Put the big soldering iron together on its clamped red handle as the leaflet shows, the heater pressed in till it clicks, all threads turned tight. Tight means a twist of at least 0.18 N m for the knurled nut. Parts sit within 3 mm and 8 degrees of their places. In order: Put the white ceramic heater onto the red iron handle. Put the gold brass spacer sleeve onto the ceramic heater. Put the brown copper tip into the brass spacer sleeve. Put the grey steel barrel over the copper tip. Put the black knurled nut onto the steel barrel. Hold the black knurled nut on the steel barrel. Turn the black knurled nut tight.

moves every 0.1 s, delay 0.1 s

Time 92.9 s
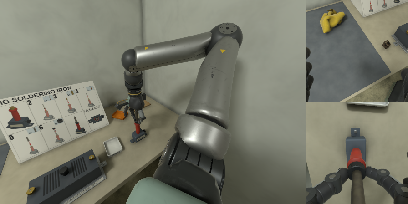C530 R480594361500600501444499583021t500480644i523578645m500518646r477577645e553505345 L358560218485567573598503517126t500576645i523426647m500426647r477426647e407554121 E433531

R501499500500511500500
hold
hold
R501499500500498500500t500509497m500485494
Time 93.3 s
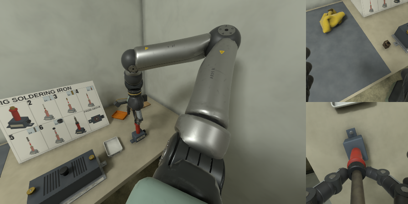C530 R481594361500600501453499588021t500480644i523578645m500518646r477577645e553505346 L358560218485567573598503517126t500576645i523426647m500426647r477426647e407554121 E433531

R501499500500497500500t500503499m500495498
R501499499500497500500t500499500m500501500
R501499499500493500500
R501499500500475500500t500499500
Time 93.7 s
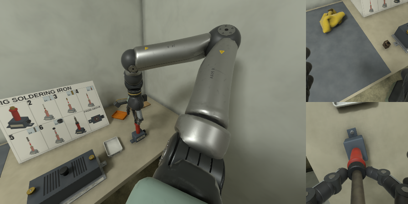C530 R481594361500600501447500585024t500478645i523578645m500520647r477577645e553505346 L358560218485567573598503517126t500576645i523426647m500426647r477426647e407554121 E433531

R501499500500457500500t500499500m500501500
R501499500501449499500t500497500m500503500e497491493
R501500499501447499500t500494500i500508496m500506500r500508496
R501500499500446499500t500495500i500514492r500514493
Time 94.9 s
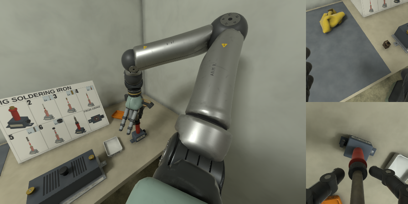C530 R481593361500600501478501403035t500473645i523602630m500525647r477597634e551500341 L358560218485567573598503517126t500576645i523426647m500426647r477426647e407554121 E433531

R501500500500448499500r500502498
R501500500501448500500
R501499499501447500500e499499500
R501499499501446499500r500504497e499503504
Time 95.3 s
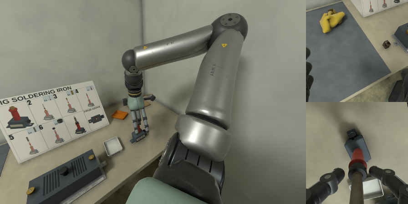C530 R481594361500600501555501417035t500473645i523602629m500525647r477595635e552500341 L358560218485567573598503517126t500576645i523426647m500426647r477426647e407554121 E433531

R501499500501447499500
R501500500500448499500
R501499499500447499500r500504496e498500501
R501499499501447499500r500504496e500505505
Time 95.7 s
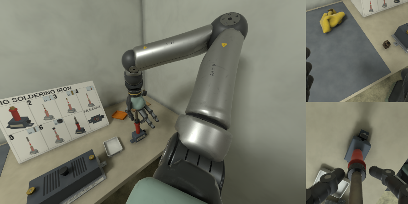C530 R481594361500600500599500483035t500473645i523602629m500525647r477599632e551500341 L358560218485567573598503517126t500576645i523426647m500426647r477426647e407554121 E433531

R501499500501447500500
R501500500500446499500
R501499499501447499500e497499500
R500499499501448499500e501505505
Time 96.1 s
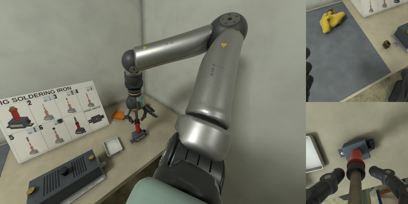C530 R481594361500600501580499560035t500473645i523602629m500525647r477599633e551500341 L358560218485567573598503517126t500576645i523426647m500426647r477426647e407554121 E433531

R501500500500447499500
R501500500500447499500
R501499500500450500500
R501499499500470500500
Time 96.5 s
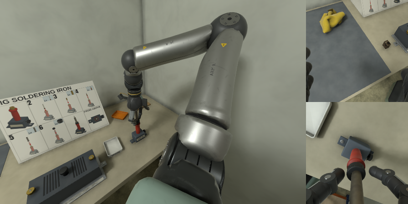C530 R481594361500600500514500599035t500473645i523602629m500525647r477599633e551499340 L358560218485567573598503517126t500576645i523426647m500426647r477426647e407554121 E433531

R501499500501490500500
hold
R501499500500500500500
hold
Rt500501500m500498500
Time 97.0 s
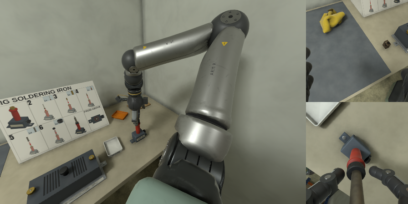C530 R481594361500600501505499600035t500473645i523602629m500525647r477599633e551498340 L358560218485567573598503517126t500576645i523426647m500426647r477426647e407554121 E433531

R501500499t500505500m500494500
hold
Rm500494500
R501499499t500504500m500494500
Rt500504500m500494499
Rt500504500m500499499
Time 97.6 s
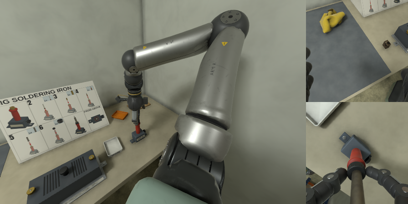C530 R481594361500600501505499600023t500478645i523602629m500519647r477599633e551498340 L358560218485567573598503517126t500576645i523426647m500426647r477426647e407554121 E433531

Rt500502499i500500501m500493497r500504497
Rt500507498i500497503m500486495r500501499
Rt500511496i500494505m500479492r500497502
R501499499500504500500t500512496i500494505m500479492r500493505
R501499499500523501500i500494505m500479492r500494505
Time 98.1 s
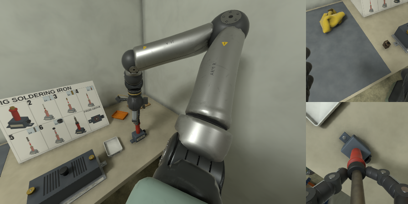C530 R481594361500600501506499600021t500479645i523599632m500518647r477598633e551498340 L358560218485567573598503517126t500576645i523426647m500426647r477426647e407554121 E433531

R501499499500543501500i500494505r500493505
R501499499499551501500i500493505r500493504
R500500499499553501500i500493505r500493504
R500499499500554501500i500493504r500493504
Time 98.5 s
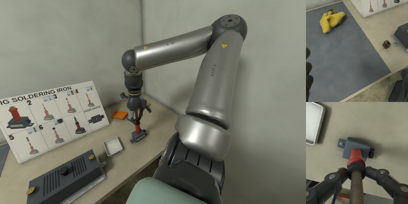C530 R481594361500600501564500577021t500479645i523592638m500517647r477589639e552501343 L358560218485567573598503517126t500576645i523426647m500426647r477426647e407554121 E433531

R501499500500553501500i500493504r500493504
R501499500499554501500
R500499500499553501500t500512495i500494503m500480492r500494503e498499500
R500500500500553501500e496493495
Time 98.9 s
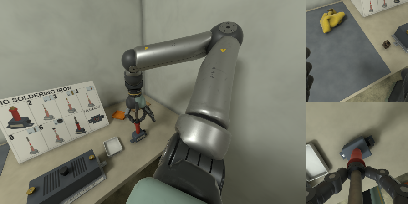C530 R481594361500600500600500506021t500479645i523585642m500517647r477582643e552504344 L358560218485567573598503517126t500576645i523426647m500426647r477426647e407554121 E433531

R501499500500554501500
R501499500500554501500i500496502r500497501
R501500501499554501500e498498500
R501499501499554501500e497493496
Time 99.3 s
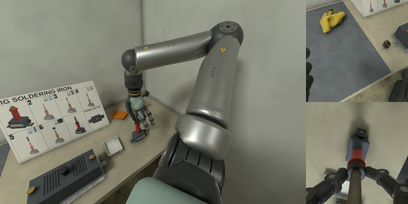C530 R481594361500600501572500431021t500479644i523580644m500517647r477578645e552503344 L358560218485567573598503517126t500576645i523426647m500426647r477426647e407554121 E433531

R501499500500554501500
R501500500500553501500
R502499501500554501500e500502502
R502499501500554501500e497493495
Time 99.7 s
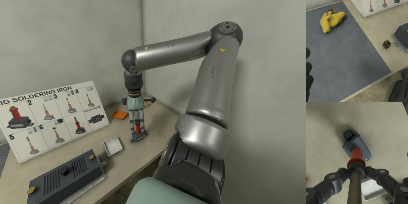C530 R480594361500600500500500400021t500479644i523578645m500517647r477577645e553504345 L358560218485567573598503517126t500576645i523426647m500426647r477426647e407554121 E433531

R502499500500554501500
R502499500500553501500
R502500500499554501500e499504504
R502500500499554501500e496493496
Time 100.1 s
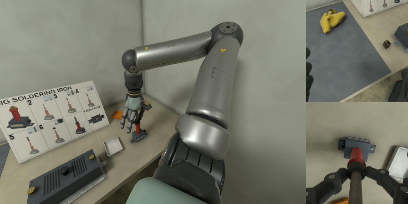C530 R480594361500600501427500432021t500479644i523578645m500518647r477577645e553504345 L358560218485567573598503517126t500576645i523426647m500426647r477426647e407554121 E433531

R502499500500554500500
R502499499500554500500e498500501
R502500500499554501500
R502499499499554501500e498496497
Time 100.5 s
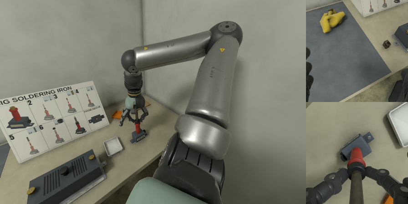C530 R480594361500600501400500508021t500479644i523578645m500518647r477577645e553504345 L358560218485567573598503517126t500576645i523426647m500426647r477426647e407554121 E433531

R502499499500553501500e497493495
R502500499500554501500
R502499499499550501500
R502499499499532500500
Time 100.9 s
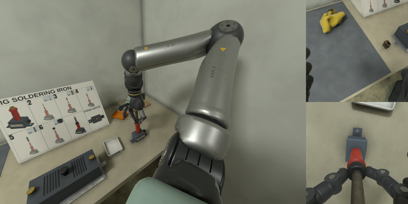C530 R481594361500600501437499577021t500479644i523578645m500518647r477577645e553504345 L358560218485567573598503517126t500576645i523426647m500426647r477426647e407554121 E433531

hold
R501499499500501500500
hold
Rt500509497m500484494
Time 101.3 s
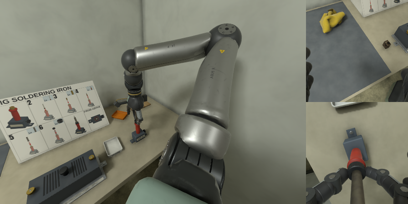C530 R481594361500600501452499588021t500479644i523578645m500518647r477577645e553505345 L358560218485567573598503517126t500576645i523426647m500426647r477426647e407554121 E433531

R501499499500498500500t500503499m500495498
R501499499500497500500t500499500m500501500
R501499499500497500500
R501499499500493500500t500499500
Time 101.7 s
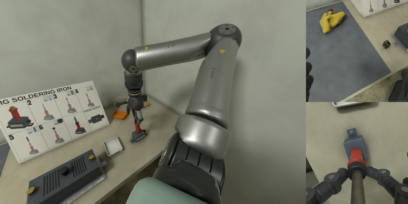C530 R481594361500600501449499586024t500478644i523578645m500520647r477577645e553505345 L358560218485567573598503517126t500576645i523426647m500426647r477426647e407554121 E433531

R501500499500476500500t500499500m500500499e497493496
R501500500501458499500t500497500m500502500
R501499499501450499500t500494500i500508496m500507499r500508496
R501499499500448499500t500494500i500514492r500514493
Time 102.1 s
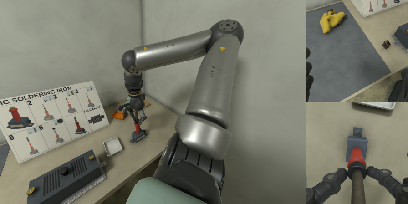C530 R481594361500600501412500548029t500476644i523579645m500522647r477578645e552502343 L358560218485567573598503517126t500576645i523426647m500426647r477426647e407554121 E433531

R501499500500448500500i500517489m500504500r500518490
R501499500500448500500t500499500i500516489m500501500r500516490
R501499500501448499500i500512491r500512491e498498498
R501500500501449499500r500508494e498502502
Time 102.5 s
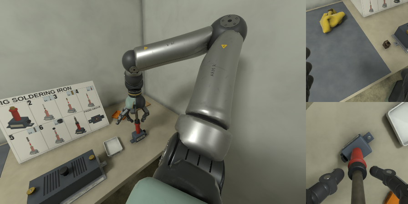C530 R481594361500600501404500472036t500472644i523599633m500526647r477598633e551500342 L358560218485567573598503517126t500576645i523426647m500426647r477426647e407554121 E433531

R501500499500448499500i500504497
R501499500500449499500r500503497
R501499500501448499500e499500501
R500499499501448500500e501506505
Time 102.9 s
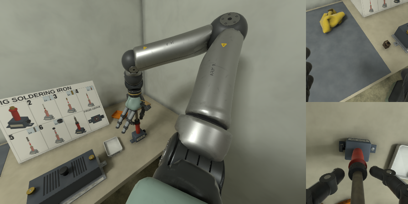C530 R481594361500600501453501412036t500472644i523602629m500526647r477602630e551500341 L358560218485567573598503517126t500576645i523426647m500426647r477426647e407554121 E433531

R501500499500448499500
R501500500501449499500
R501499500501449499500e499500501
R501499499500448499500e501505505
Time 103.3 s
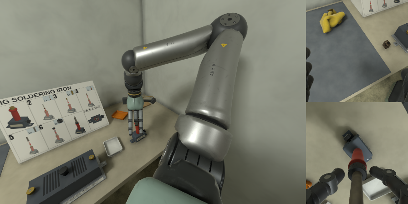C530 R481594361500600501530501404036t500472644i523602629m500526647r477602629e551500342 L358560218485567573598503517126t500576645i523426647m500426647r477426647e407554121 E433531

R501500500500448499500
R501499500501448500500
R501499499501448500500
R501499499501449499500e500504505
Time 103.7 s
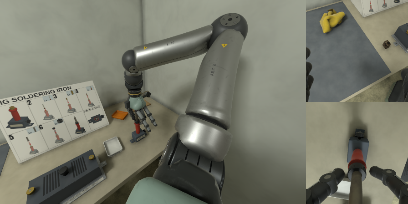C530 R481594361500600501589501454036t500472644i523602629m500526647r477602629e551499341 L358560218485567573598503517126t500576645i523426647m500426647r477426647e407554121 E433531

R501499500501449499500
R500500500500449499500
R501500499500448499500e497496498
R501499499500452499500e501506505
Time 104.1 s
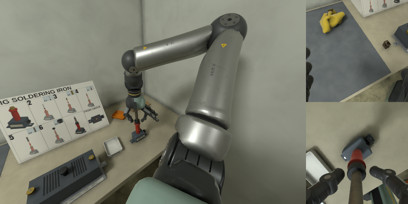C530 R481594361500600501595500531036t500473644i523602629m500526647r477602629e551499341 L358560218485567573598503517126t500576645i523426647m500426647r477426647e407554121 E433531

R501499500500471500500
R501500500500490500500
hold
hold
